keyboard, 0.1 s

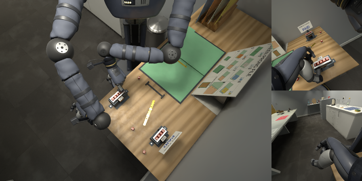R -313 805 180, -66 72 -21, -31 0 95, 22, tips 15 21 124, 15 72 126, 6 44 74, -10 40 66, -21 39 60. L -123 848 342, -19 97 -16, -70 -2 71, 29, tips 16 -17 107, 16 -78 107, 6 -43 73, -10 -41 63, -21 -39 58. Base. Camera 981, -1 93 36, 100 1 0

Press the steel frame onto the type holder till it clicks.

L> a7 r8 w11 k3 j2 middle 0 0 1
